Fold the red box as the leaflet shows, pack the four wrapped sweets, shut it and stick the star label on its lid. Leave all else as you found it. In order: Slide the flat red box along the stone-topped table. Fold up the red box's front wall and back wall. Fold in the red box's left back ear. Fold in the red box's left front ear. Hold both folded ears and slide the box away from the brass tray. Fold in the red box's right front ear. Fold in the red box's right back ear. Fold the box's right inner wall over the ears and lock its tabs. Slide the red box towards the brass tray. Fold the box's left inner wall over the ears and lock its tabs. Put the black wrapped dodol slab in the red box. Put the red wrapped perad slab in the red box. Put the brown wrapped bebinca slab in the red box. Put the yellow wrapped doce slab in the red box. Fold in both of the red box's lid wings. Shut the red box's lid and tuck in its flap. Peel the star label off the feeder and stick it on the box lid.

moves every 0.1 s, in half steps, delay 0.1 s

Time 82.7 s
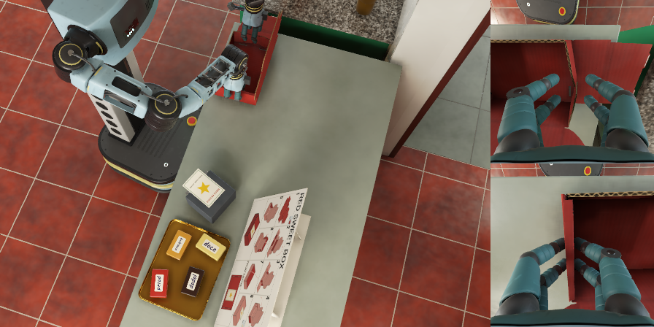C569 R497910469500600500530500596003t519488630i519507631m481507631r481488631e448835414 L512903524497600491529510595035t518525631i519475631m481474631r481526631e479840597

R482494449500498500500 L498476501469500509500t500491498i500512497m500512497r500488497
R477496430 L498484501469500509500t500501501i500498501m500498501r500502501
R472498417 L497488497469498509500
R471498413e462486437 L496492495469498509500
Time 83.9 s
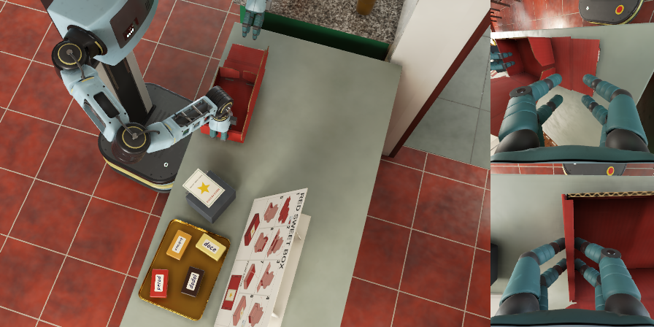C569 R486910431501600500528499596003t519488630i519507631m481507631r481488631e429830388 L511898521483579441522562576029t518523631i519477631m481477631r481523631e477817605

R486502462506498500500 L495520493471498508500
R491502480514500497500 L496536495470500506500
R495500491519500495500 L497548497470500506500
R497498492519500495500 L497550497473500508500
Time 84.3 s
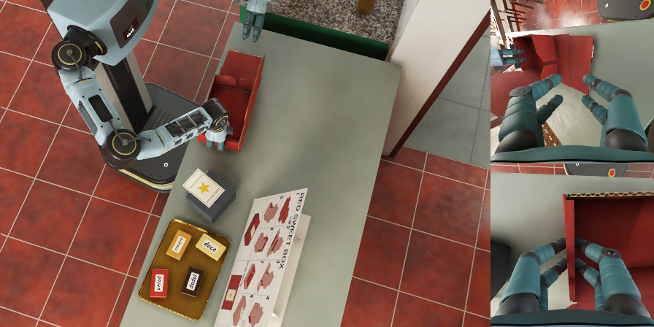C569 R484910424501600505527495596003t519488630i519507631m481508631r481489631e423829383 L511902519479566428518575564029t518523631i519477631m481477631r481523631e476823605

R498498494519500493500 L496536499481500505500
R497498492517500494500 L496518499
R495498493515500495500
R495498493511500496500
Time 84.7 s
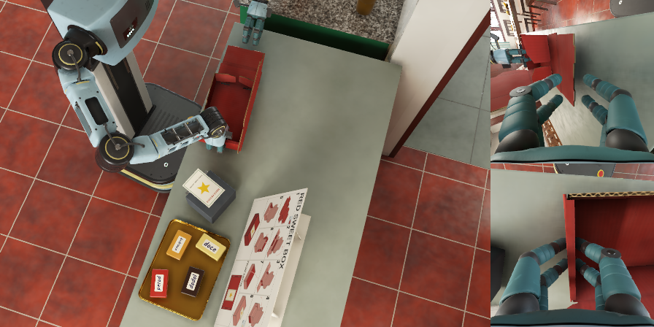C569 R484910424504599515527484595003t519488630i519507631m481508631r481489631e418830381 L511908519477557421515582555029t518523631i519477631m481477631r481523631e473834604

R496498495509500497500
R496498495508500497500
R497498497
R497498497504500499500
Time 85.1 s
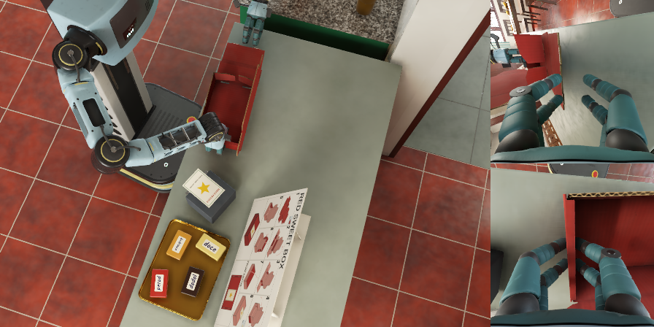C569 R483910423506598521526478594003t519488630i519507631m481508631r481489631e415831380 L511908519478557421516582555029t518523631i519477631m481477631r481523631e473834603

hold
hold
hold
hold
hold
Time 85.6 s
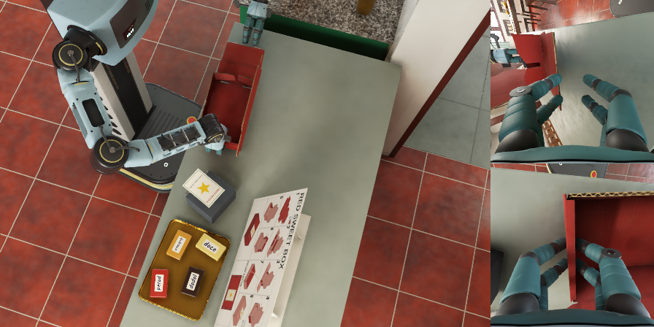C569 R483910423506597522526477594003t519488630i519507631m481508631r481489631e414831380 L511908519478557421516582555029t518523631i519477631m481477631r481523631e473834603

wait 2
Ri500467476m500466475r500536475 L484488485502498499500
L471480468504496499500
L466480453504496499500
L468488446t500494500i500505500m500505500r500495500
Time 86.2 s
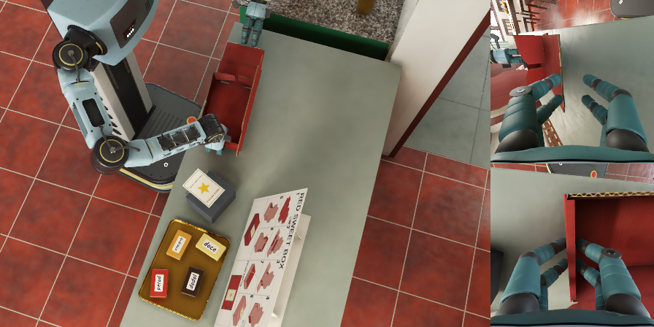C569 R483910423506597522526478594003t519488630i519507631m481508631r481489631e414831380 L510907518478558421516582556029t518523631i519477631m481477631r481523631e474832604

L478496457502498499500
L487498471t500494500i500505500m500506500r500495500
L493500486t500494500i500505500m500506500r500495500
Lt500494500i500505500m500506500r500495500
